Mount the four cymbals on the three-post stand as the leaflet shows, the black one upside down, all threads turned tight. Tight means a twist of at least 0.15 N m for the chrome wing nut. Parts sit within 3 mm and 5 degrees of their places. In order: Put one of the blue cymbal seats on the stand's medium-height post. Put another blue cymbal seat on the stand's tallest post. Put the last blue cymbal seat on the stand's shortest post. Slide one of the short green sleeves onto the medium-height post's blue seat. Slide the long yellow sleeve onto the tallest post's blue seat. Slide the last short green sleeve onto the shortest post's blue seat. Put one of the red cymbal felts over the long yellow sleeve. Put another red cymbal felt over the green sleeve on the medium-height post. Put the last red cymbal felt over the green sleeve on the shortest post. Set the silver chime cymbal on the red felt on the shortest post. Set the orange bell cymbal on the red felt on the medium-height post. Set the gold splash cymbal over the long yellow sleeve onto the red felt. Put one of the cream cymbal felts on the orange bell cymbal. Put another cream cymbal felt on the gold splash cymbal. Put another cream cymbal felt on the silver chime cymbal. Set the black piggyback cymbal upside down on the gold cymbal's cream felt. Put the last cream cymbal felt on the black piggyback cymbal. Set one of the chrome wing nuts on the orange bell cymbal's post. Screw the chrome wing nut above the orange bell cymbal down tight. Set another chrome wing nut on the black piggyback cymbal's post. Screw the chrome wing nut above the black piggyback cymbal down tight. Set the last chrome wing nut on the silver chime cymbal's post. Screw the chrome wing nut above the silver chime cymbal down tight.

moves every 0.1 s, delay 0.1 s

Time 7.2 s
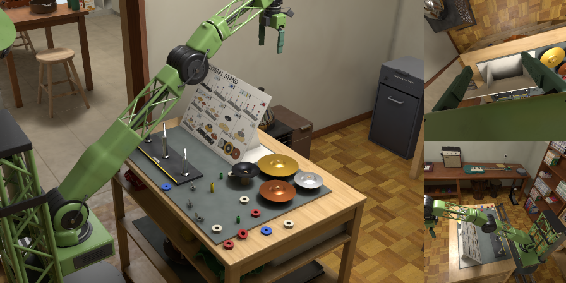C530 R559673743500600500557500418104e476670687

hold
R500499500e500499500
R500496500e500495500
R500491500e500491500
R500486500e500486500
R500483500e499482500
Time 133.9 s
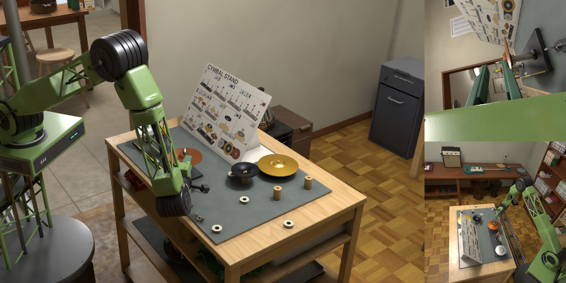C530 R483728617514502599501600498026e435622582

R558505507491494500500
R559509506491494500500
R559509507492494500500
R559509506492494500500
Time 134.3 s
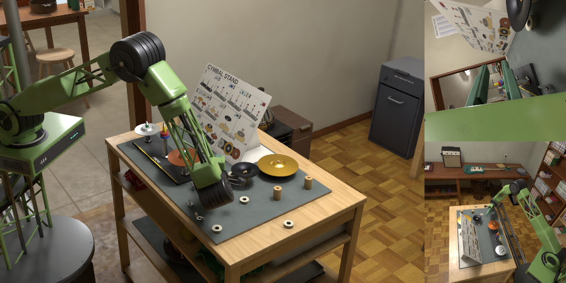C530 R512730620502517599502599483026e449629594

R559509506491494500500
R559508506491494500500
R559510507492495500500
R558513506492495499500
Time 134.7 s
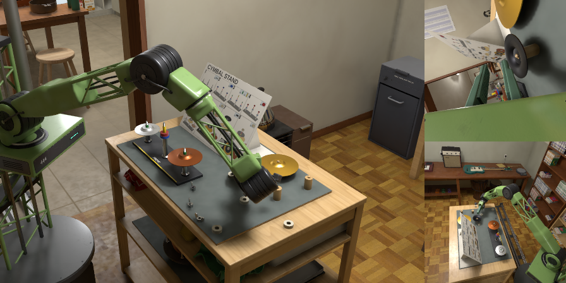C530 R538734623492530595504595471026e461644602

R556514505492495499500
R550522505493495500500
R542531505494496500500
R529530504496498500500
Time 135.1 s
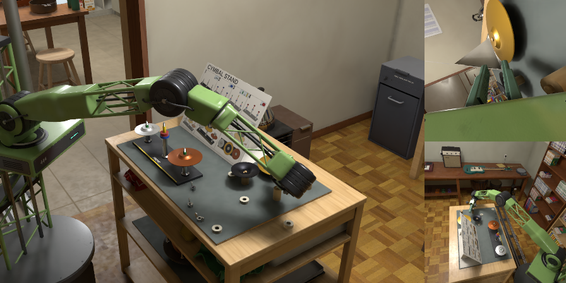C530 R560743625484541590507591460026e473668607

R516522502498499500500
R507512501
R503506501
hold
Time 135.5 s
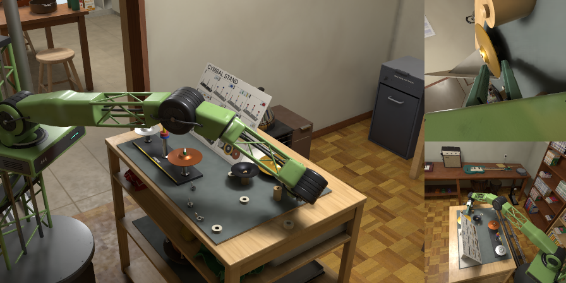C530 R564749625483542589508591459026e476677608

hold
hold
hold
hold
R499504508
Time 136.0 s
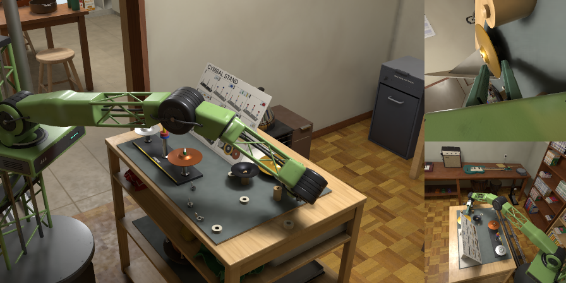C530 R564749625483542589508591459026e476677608

R497508516
R497509519
R497507515
R498504509
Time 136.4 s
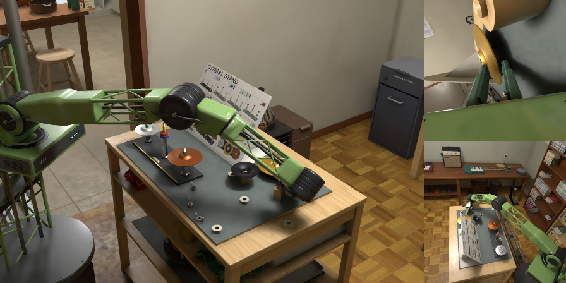C530 R563752632483542589508591459026e476674612

hold
R500501500
R500501500500500500474
hold
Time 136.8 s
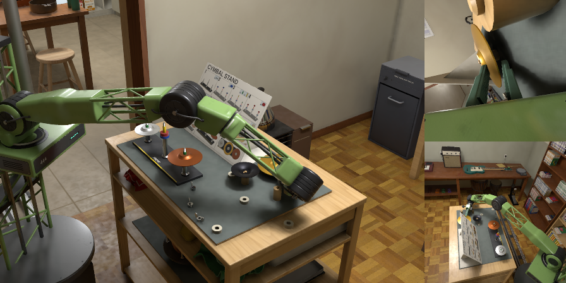C530 R562753633483542589508591459024e477674612

hold
hold
hold
hold
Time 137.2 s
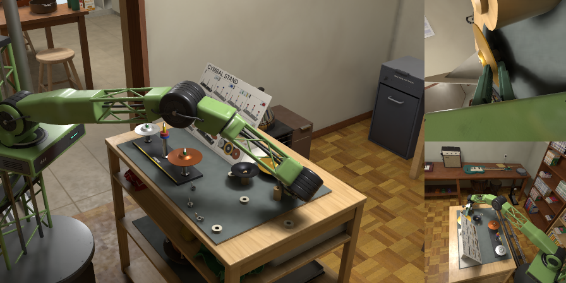C530 R562752633483541590508591460012e477674612

hold
hold
hold
R500496500503500501500
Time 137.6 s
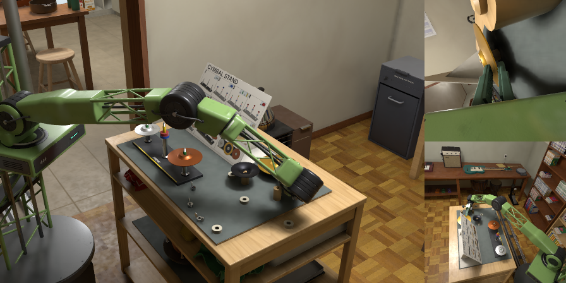C530 R562752633483540590507592461012e477675612

R500488500508500502500
R500483500511500502500
R500478499511500502500
R501474499507500501500
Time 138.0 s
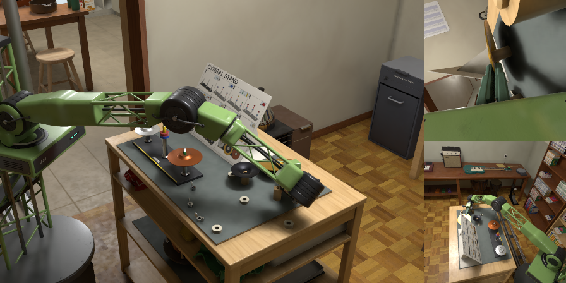C530 R562744634482524595504597477002e477679611

R500469498
R499464500501500500500
R498463500
R495455501502501501500
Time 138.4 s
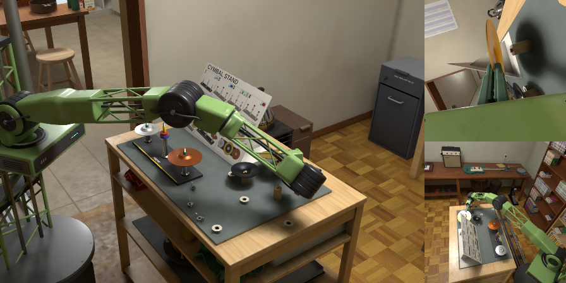C530 R562730633482522596504598479001e475670611

R493445502
R492439502501501500500
R491439502
R489437502502501500500
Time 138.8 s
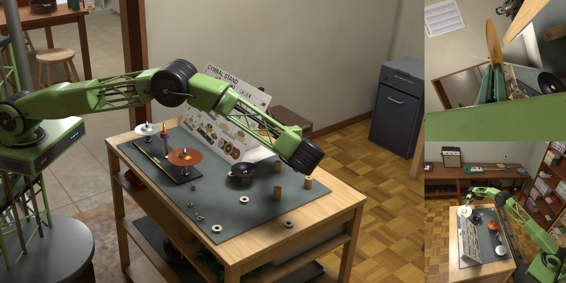C530 R559708634484521596503598480001e470655612

R487442503502501500500
R476461505502502500500
R464481507503504500500
R457494508503505500500
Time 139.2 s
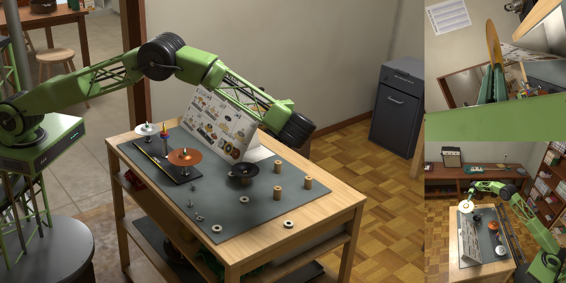C530 R551687636487519597503598482001e462634614

R453504509503505500500
R449512510503506500500
R445516510504506500500
R443516510504506500500
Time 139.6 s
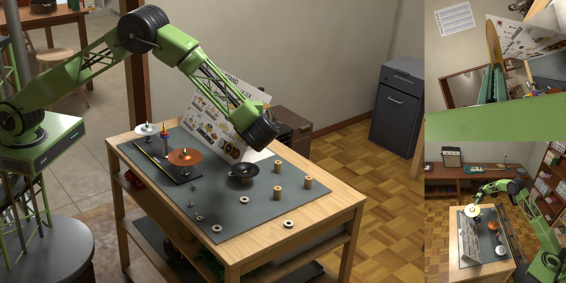C530 R526691641498513599502599487001e445610615

R443517510503506500500
R442516510503506500500
R443516511504505500500
R443517511504505500500
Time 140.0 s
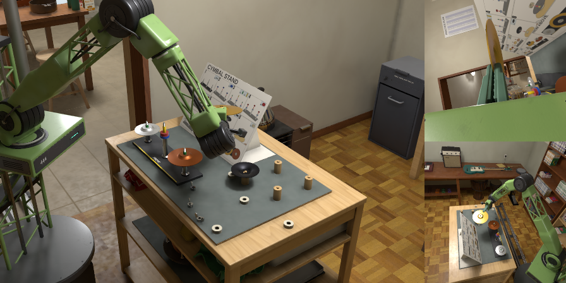C530 R501698646508508599501600492001e435599613

R443517510504506500500
R442516510504506500500
R443517510504506500500
R444517511503506500500
